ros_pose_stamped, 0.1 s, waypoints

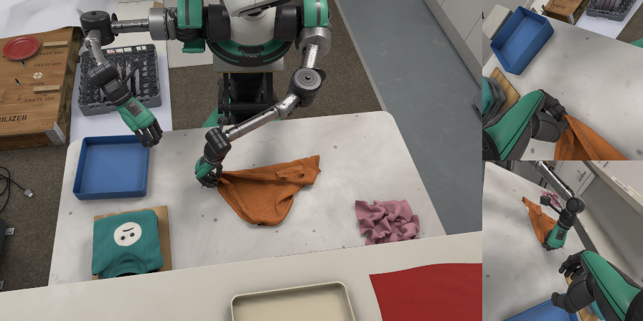R 483 -330 186, 0 0 -100, 65 76 0, 40, tips 15 20 124, 21 74 125, 4 74 125, -13 75 121, -28 77 109. L 555 -127 38, 8 42 -90, 17 89 43, 0, tips 17 -46 121, 20 -60 126, 4 -55 125, -12 -52 122, -28 -53 109. Base. Camera 1158 -93 1093, -53 4 -85, 4 100 2
right_pose: {position: {x: 0.4835, y: -0.3295, z: 0.1863}, orientation: {x: 0.348, y: 0.938, z: 0.001, w: 0.001}}
right_gripper: {position: 0.0397}
right_thumb: {thumb_x: 0.0151, thumb_y: 0.0196, thumb_z: 0.1242}
right_index: {index_x: 0.0212, index_y: 0.0744, index_z: 0.1254}
right_middle: {middle_x: 0.0039, middle_y: 0.0744, middle_z: 0.1253}
right_ring: {ring_x: -0.0128, ring_y: 0.0751, ring_z: 0.1214}
right_little: {little_x: -0.0276, little_y: 0.0766, little_z: 0.1093}
left_pose: {position: {x: 0.5548, y: -0.1268, z: 0.0382}, orientation: {x: 0.091, y: 0.972, z: 0.217, w: 0.022}}
left_gripper: {position: 0.0000}
left_thumb: {thumb_x: 0.0171, thumb_y: -0.0462, thumb_z: 0.1208}
left_index: {index_x: 0.0204, index_y: -0.0602, index_z: 0.1258}
left_middle: {middle_x: 0.0041, middle_y: -0.0552, middle_z: 0.1245}
left_ring: {ring_x: -0.0124, ring_y: -0.0516, ring_z: 0.1216}
left_little: {little_x: -0.0280, little_y: -0.0533, little_z: 0.1094}
base: {forward: 0.0000, left: 0.0000, turn_left: 0.000}

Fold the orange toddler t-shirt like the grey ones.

right_pose: {position: {x: 0.4836, y: -0.3295, z: 0.1862}, orientation: {x: 0.351, y: 0.936, z: 0.001, w: 0.000}}
right_thumb: {thumb_x: 0.0153, thumb_y: 0.0194, thumb_z: 0.1243}
right_little: {little_x: -0.0276, little_y: 0.0768, little_z: 0.1093}
left_pose: {position: {x: 0.5539, y: -0.1304, z: 0.0367}, orientation: {x: 0.088, y: 0.973, z: 0.212, w: 0.022}}
left_thumb: {thumb_x: 0.0181, thumb_y: -0.0617, thumb_z: 0.1133}
left_index: {index_x: 0.0201, index_y: -0.0434, index_z: 0.1193}
left_middle: {middle_x: 0.0042, middle_y: -0.0492, middle_z: 0.1214}
left_ring: {ring_x: -0.0124, ring_y: -0.0529, ring_z: 0.1216}
left_little: {little_x: -0.0279, little_y: -0.0548, little_z: 0.1094}
base: {forward: 0.0000, left: -0.0002, turn_left: 0.000}
